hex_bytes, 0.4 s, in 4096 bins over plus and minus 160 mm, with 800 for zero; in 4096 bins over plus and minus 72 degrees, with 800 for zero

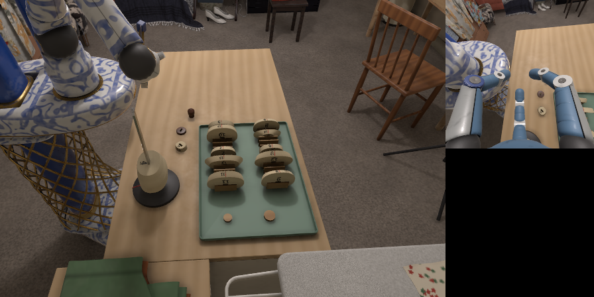R -228 483 746, -19 56 81, 83 54 -17, 38, tips 0 -27 146, 24 13 147, -24 14 147. Base. Camera 803, 0 75 66, 100 0 0

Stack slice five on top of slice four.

9349CA8C98AA5D3594BB1800800800800800800800800800800800800
